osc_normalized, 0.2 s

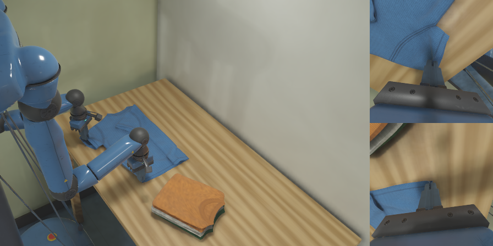R 416 -189 825, 2 0 -100, -100 0 -2, 3. L 332 150 839, 9 2 -100, -85 -52 -9, 2. Base. Camera -148 -1115 2016, 49 59 -64, 80 -60 6

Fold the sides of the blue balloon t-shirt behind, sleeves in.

[0.006, 0.001, 0.044, -0.003, -0.027, 0.000, 0.98, 0.036, -0.003, 0.090, 0.027, -0.098, -0.049, 0.99, 0.000, 0.000, 0.000]
